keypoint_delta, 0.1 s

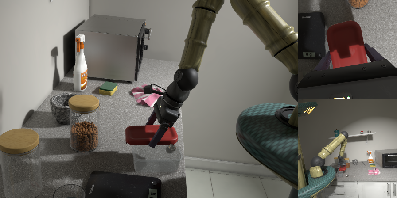R 57 552 898, -40 91 -5, -14 -1 99, 97. Camera 654, 4 43 90, 100 -9 0

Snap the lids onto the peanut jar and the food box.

R508502473503502508506503489
